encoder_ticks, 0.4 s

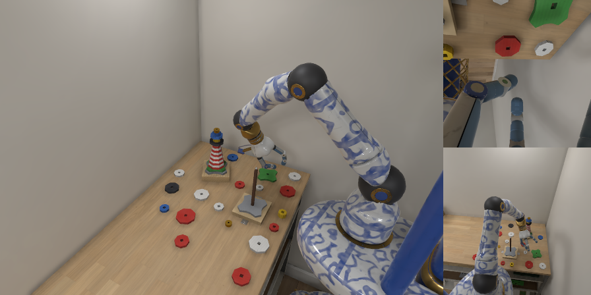R joints -16 40 -23 103 -14 61 98, 439 -115 143, -36 -42 -83, 2 -90 44, 77, tips 0 -8 147, 84 49 138, -29 17 147. Torso joints 573. Base. Camera 2 738 843, 53 -64 -56, -76 -65 2
1862,2499,1786,3218,1888,2744,3166,77,0,-8,147,84,49,138,-29,17,147,573,0,0,2048

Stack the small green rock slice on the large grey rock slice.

1979,2715,1793,2966,2019,2830,3233,77,0,-9,146,85,49,138,-29,17,147,573,0,0,2048
